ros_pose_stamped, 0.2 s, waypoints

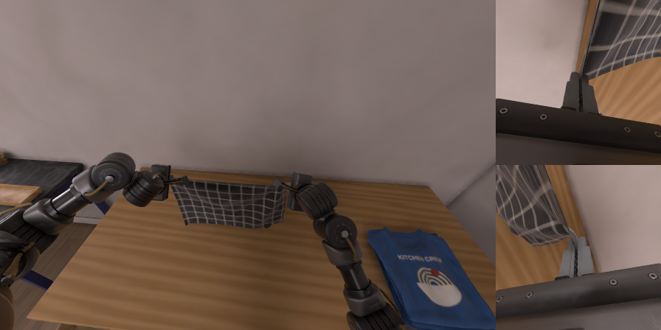R 607 -77 1144, 76 21 -61, 64 -9 77, 2. L 594 361 1143, 77 18 -61, -63 3 -78, 2. Base. Head 7 41. Camera 134 13 1648, 75 9 -66, 12 -99 0
right_pose: {position: {x: 0.6070, y: -0.0767, z: 1.1443}, orientation: {x: 0.632, y: 0.636, z: 0.383, w: 0.220}}
right_gripper: {position: 0.0020}
left_pose: {position: {x: 0.5942, y: 0.3608, z: 1.1428}, orientation: {x: -0.651, y: 0.618, z: -0.243, w: 0.368}}
left_gripper: {position: 0.0019}
base: {forward: 0.0000, left: 0.0000, turn_left: 0.000}
head: {pan: 0.122, tilt: 0.721}

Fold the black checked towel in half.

right_pose: {position: {x: 0.5934, y: -0.0805, z: 1.1308}, orientation: {x: 0.627, y: 0.632, z: 0.398, w: 0.219}}
right_gripper: {position: 0.0000}
left_pose: {position: {x: 0.5803, y: 0.3591, z: 1.1293}, orientation: {x: -0.646, y: 0.615, z: -0.247, w: 0.379}}
left_gripper: {position: 0.0000}
base: {forward: -0.0002, left: 0.0000, turn_left: 0.000}
